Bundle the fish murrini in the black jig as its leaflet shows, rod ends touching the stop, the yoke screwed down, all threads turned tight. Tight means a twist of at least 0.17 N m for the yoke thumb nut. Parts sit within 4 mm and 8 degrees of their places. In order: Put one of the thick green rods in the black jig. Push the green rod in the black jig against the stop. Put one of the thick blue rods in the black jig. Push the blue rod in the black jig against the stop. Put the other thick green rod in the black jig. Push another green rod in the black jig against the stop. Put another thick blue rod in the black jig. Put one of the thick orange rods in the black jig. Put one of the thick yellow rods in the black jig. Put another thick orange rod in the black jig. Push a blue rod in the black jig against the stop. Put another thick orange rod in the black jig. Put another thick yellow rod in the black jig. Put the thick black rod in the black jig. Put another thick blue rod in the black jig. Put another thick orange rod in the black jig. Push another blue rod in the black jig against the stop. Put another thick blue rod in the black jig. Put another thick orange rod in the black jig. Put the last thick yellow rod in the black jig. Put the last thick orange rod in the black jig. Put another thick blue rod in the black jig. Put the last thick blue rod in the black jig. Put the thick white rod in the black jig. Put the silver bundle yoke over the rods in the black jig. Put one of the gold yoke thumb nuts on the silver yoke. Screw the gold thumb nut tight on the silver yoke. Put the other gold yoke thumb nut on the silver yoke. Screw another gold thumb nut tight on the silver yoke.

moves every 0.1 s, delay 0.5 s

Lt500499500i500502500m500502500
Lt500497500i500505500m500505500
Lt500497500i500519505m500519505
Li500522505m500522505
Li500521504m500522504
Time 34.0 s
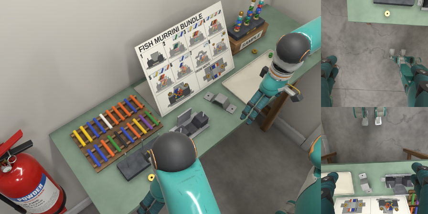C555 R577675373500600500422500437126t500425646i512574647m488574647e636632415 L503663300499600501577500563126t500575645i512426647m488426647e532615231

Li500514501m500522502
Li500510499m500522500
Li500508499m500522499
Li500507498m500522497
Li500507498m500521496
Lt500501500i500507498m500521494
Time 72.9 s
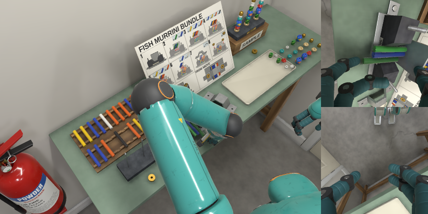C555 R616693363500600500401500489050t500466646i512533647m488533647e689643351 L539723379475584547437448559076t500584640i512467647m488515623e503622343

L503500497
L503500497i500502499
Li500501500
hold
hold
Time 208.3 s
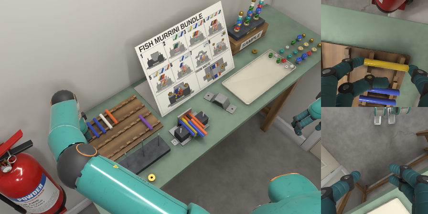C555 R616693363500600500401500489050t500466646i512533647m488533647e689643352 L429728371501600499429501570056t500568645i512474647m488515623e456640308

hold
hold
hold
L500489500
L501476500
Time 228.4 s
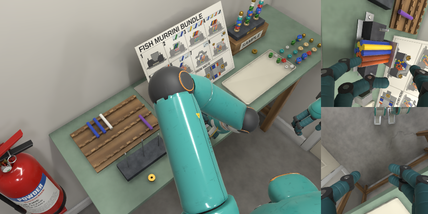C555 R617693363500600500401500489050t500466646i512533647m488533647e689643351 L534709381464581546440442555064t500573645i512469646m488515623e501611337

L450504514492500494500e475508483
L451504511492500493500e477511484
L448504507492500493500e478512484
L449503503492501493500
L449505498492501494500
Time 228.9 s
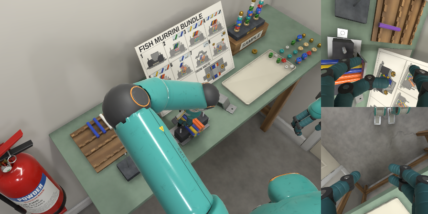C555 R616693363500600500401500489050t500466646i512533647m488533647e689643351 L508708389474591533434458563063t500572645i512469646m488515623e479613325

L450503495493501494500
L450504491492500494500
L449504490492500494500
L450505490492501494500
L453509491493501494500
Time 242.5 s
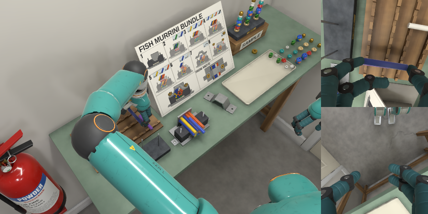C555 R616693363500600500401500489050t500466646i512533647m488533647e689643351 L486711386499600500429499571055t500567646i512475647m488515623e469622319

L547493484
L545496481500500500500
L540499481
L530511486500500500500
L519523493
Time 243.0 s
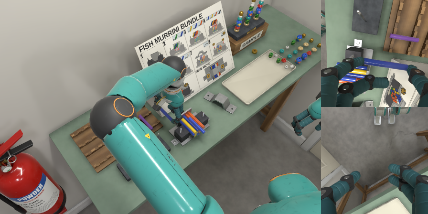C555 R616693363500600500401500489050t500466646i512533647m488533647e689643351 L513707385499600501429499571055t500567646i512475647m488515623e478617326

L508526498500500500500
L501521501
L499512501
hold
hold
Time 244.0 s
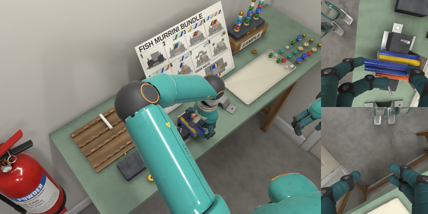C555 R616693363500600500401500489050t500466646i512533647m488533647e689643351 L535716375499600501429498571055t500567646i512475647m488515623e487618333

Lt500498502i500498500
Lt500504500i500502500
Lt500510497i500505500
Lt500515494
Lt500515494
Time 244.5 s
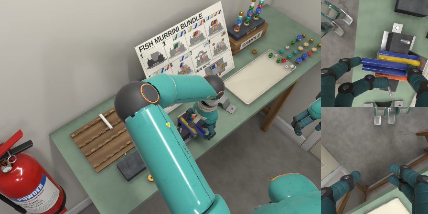C555 R616693363500600500401500489050t500466646i512533647m488533647e689643351 L535716376499600502429498571056t500564648i512467647m488515623e487618333

L499500501500500500500t500514493
Lt500506497
Lt500506496
L499498501t500504498
L500489500t500503498
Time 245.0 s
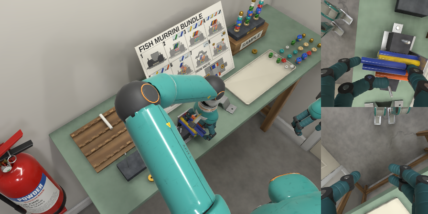C555 R616693363500600500401500489050t500466646i512533647m488533647e689643351 L535716375499600501429498571066t500575645i512469647m488515623e487618333

L498479500t500501500e498487493
L484478502t500497502e490488487
L469484504
L459490507499500499500t500494502
L453499507i500499500
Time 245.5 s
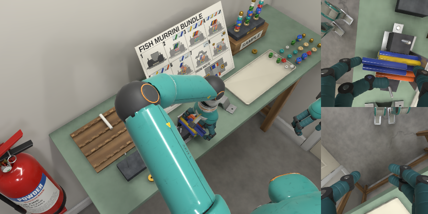C555 R616693363500600500401500489050t500466646i512533647m488533647e689643351 L535716375499600501429498571069t500578644i512470647m488515623e486617333

L451501508t500497500
L451500508
L451499507500500500500t500499500
L450500508e487506488
L451501508500500500500e490506491
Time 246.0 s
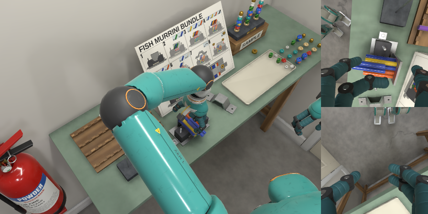C555 R616693363500600500401500489050t500466646i512533647m488533647e689643351 L521707378499600501429499571065t500574646i512470647m488515623e476616324

L451502508t500501500e491508493
L452505508500500500500
L451506508t500502500
L453510508500500500500
L454513508
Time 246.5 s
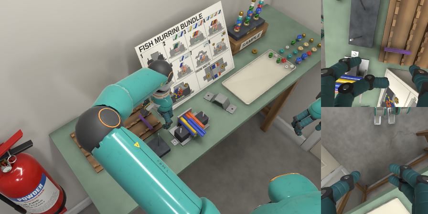C555 R616693363500600500401500489050t500466646i512533647m488533647e689643351 L493707383500600501429499571063t500572646i512469647m488515623e468620317

L456517508500500500500
L460519507t500499500
L472522505
L486522503t500499500
L496513501t500499500
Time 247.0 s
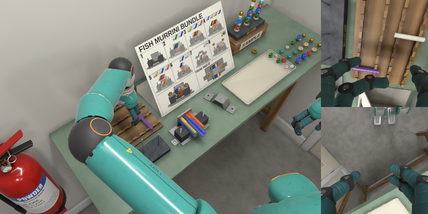C555 R616693363500600500401500489050t500466646i512533647m488533647e689643351 L466711387500600500429501571065t500574646i512469647m488515623e464628317

L500504500
hold
hold
L500506500500499500500t500501500
L500511500
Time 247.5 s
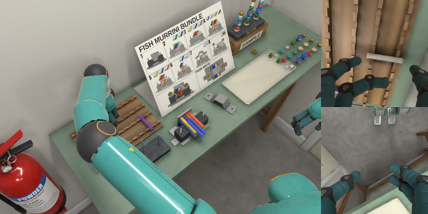C555 R616693363500600500401500489050t500466646i512533647m488533647e689643351 L451722390501600499429501571064t500573646i512469647m488515623e465638321

L500514500t500501500
L500512500
L500507500
hold
hold
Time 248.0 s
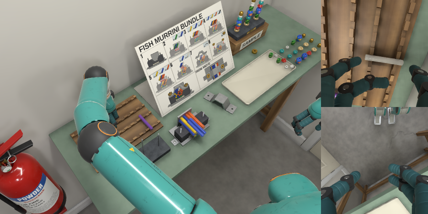C555 R616693363500600500401500489050t500466646i512533647m488533647e689643351 L451724390501600499429501570064t500573646i512469647m488515623e465639321

hold
Lt500498499i500507500
hold
Lt500498499
Lt500495500
Lt500493501
Lt500491501
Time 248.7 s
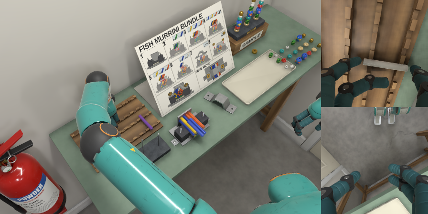C555 R616693363500600500401500489050t500466646i512533647m488533647e689643351 L451728390501600499429501570064t500574646i512469647m488515623e465641322

Lt500491501i500502499
Lt500491501i500504498
Lt500493501
Lt500497502i500509498
Lt500498502i500511497
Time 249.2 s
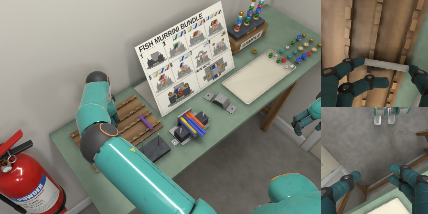C555 R616693363500600500401500489050t500466646i512533647m488533647e689643351 L451728390501600499429501570056t500568645i512474647m488515623e465641322

Li500511497
L501499500
L503489500
L508479499
L522477497e499477494
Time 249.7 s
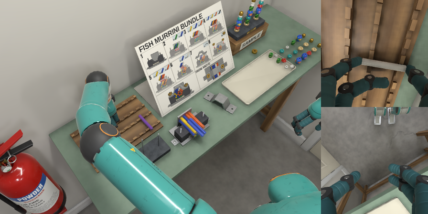C555 R616693363500600500401500489050t500466646i512533647m488533647e689643351 L451728390501600499429501570054t500565646i512472647m488515623e465641322

L536481495
L545486495
L549489495
L551492494500500501500
L551492495
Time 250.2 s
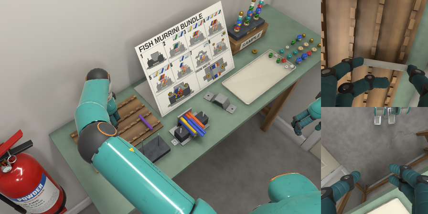C555 R616693363500600500401500489050t500466646i512533647m488533647e689643351 L454722389500600500428500570055t500567646i512474646m488515623e465634320

L551492495
L550493494e513487509
L550492494e516486511
L550492495500499500500
L551492495
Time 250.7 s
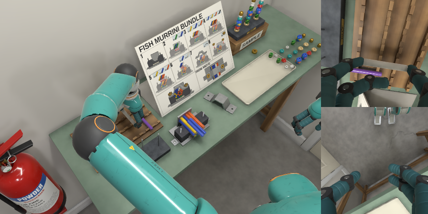C555 R616693363500600500401500489050t500466646i512533647m488533647e689643351 L477716386499600500429499570055t500567646i512474646m488515623e466626318

L551492495500500500500
L550492495
L549493494501500500500
L545493495
L538495496500500500500e524492512
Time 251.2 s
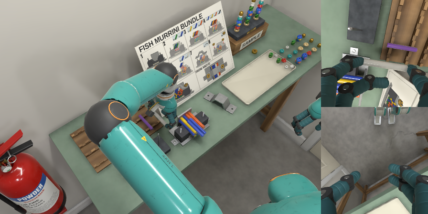C555 R616693363500600500401500489050t500466646i512533647m488533647e689643351 L508711383499600501428499569055t500567646i512474646m488515623e476618325

L525505499
L511517501500500500500
L502523502
L499521502
L498512501
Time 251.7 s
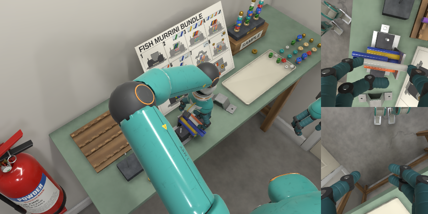C555 R616693363500600500401500489050t500466646i512533647m488533647e689643351 L535707380499600502428498569055t500567646i512474646m488515623e489613332

hold
hold
hold
Lt500499502i500494500
Lt500494503i500492500
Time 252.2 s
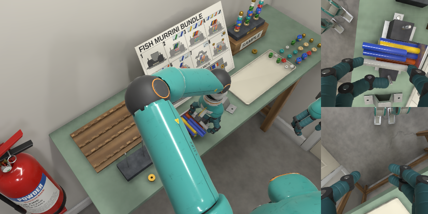C555 R616693363500600500401500489050t500466646i512533647m488533647e689643351 L539716380498600501428498569055t500567646i512474646m488515623e492618336

Lt500493503i500492500
Lt500494503i500494500
Lt500498502i500501500
Lt500503500i500503500
Lt500513496
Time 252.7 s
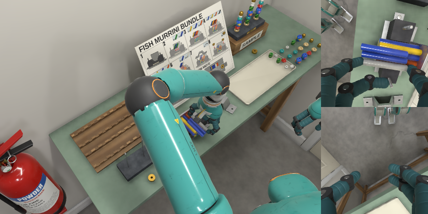C555 R616693363500600500401500489050t500466646i512533647m488533647e689643351 L539716380499600502428498570056t500566647i512470646m488515623e492618336

Lt500515495i500505500
Lt500515494
Li500501500
L500500501t500512494
Lt500514492
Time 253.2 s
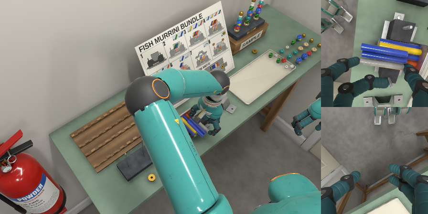C555 R616693363500600500401500489050t500466646i512533647m488533647e689643351 L539716380499600502428498570057t500566649i512468646m488515623e492617336

L499500502501500501500t500514492
L499499501504501503500t500512494
L499497499507501506500t500509496
L499496496510500508500t500506498
L500497493511500508500t500501500
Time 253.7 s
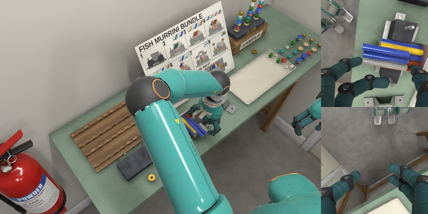C555 R616693363500600500401500489050t500466646i512533647m488533647e689643351 L539716379499600501428498570066t500576645i512470646m488515623e492618336

L501499494507500505500t500492503
L499500500502500502500i500499500
L493500508t500494502
L488500514t500495501
L489500514t500496501
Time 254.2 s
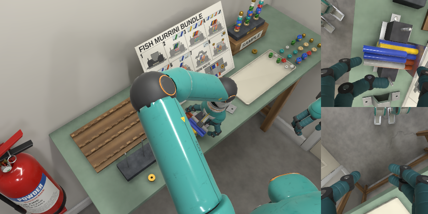C555 R616693363500600500401500489050t500466646i512533647m488533647e689643351 L539715378490599513430484569075t500584641i512470646m488515623e494613336

L491500511
L495500506
L499500501
L506500493
L512500485
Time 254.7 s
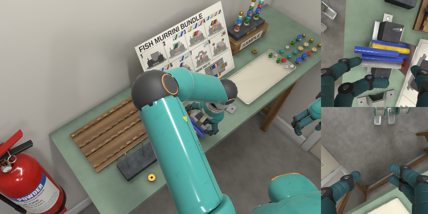C555 R616693363500600500401500489050t500466646i512533647m488533647e689643351 L536715382488598516430480569064t500573645i512469646m488515623e495613335

L513500484
L509500486e507494500
L500500488
L491500489
L490500493
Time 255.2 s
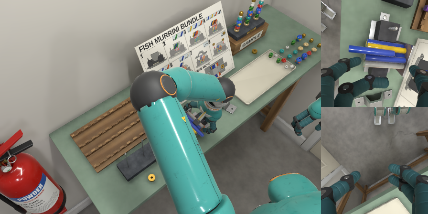C555 R616693363500600500401500489050t500466646i512533647m488533647e689643351 L537715380487598516430480569063t500572645i512469646m488515623e495612335

L492500499
L491500508
L488500515
L489500514
L491500510
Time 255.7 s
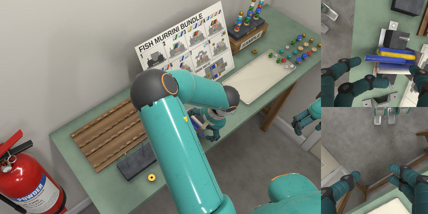C555 R616693363500600500401500489050t500466646i512533647m488533647e689643351 L536715374488598517430480569063t500572645i512469646m488515623e494610333

L495500506
hold
L504500496
L507500492
L506500494
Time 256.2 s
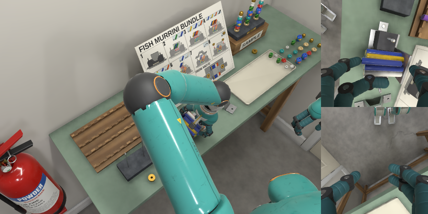C555 R616693363500600500401500489050t500466646i512533647m488533647e689643351 L531715380487598516430480569063t500572645i512469646m488515623e491612333

L502500497
hold
hold
L497500504
L494500507
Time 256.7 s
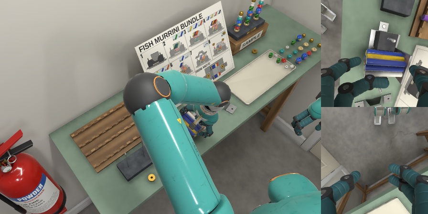C555 R616693363500600500401500489050t500466646i512533647m488533647e689643351 L533715378487598516430480569063t500572645i512469646m488515623e492611333

L494500506
L495500505
hold
L499500501
L502500498i500501501
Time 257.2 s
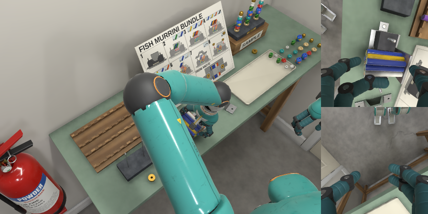C555 R616693363500600500401500489050t500466646i512533647m488533647e689643351 L531715379487598516430480569063t500572645i512469646m488515623e491612333

L505500496
L511500502
L514500509e515500508
L508500510
L500499508
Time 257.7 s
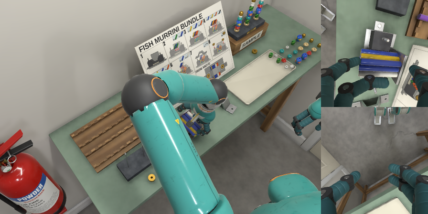C555 R616693363500600500401500489050t500466646i512533647m488533647e689643351 L530715380487598516430480569063t500572645i512468646m488515623e491612333

L497500504i500500499
Lt500501500
L502500496
L506500492t500501500
L505500494t500501500
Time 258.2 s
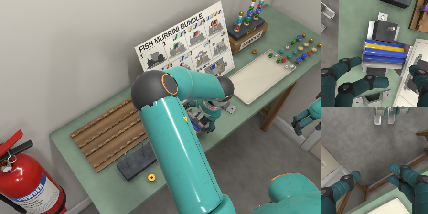C555 R617693363500600500401500489050t500466646i512533647m488533647e689643351 L534715383487598516430480569063t500572645i512469647m488515623e495612335

hold
Lt500499500
Lt500498500
L501498500
L501490500
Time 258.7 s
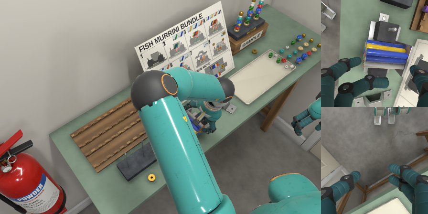C555 R616693363500600500401500489050t500466646i512533647m488533647e689643351 L536715382487598516430480569064t500573645i512469646m488515623e495612335

L500479500499500500500
L500468499497500498500
L500460500495500496500
L500456501493500494500
L500458500491500493500
L500465500491500493500
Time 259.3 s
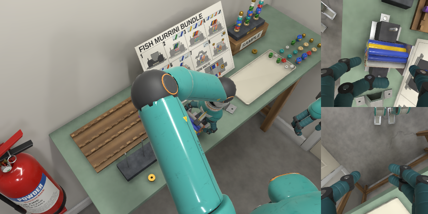C555 R616693363500600500401500489050t500466646i512533647m488533647e689643351 L536712382487598516430480569063t500572645i512469646m488515623e494610334

L500475500493500495500
L500487500497500497500
L500495501499500499500
hold
L501501500
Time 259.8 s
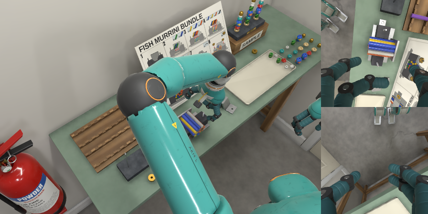C555 R616693363500600500401500489050t500466646i512533647m488533647e689643351 L536690382496600505429494570063t500572645i512469646m488515623e488606327

B500500501
B501497506
B504493517
B507489530
B510484541
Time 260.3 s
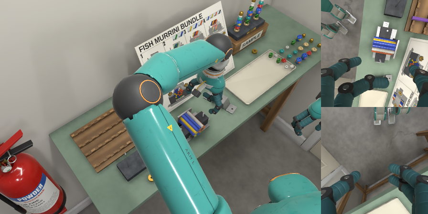C555 R616693363500600500401500489050t500466646i512533647m488533647e689643351 L536685382500600500429500570063t500572645i512469646m488515623e488606327

B512480551
B514477560
B516475567
B517474571
B518473574
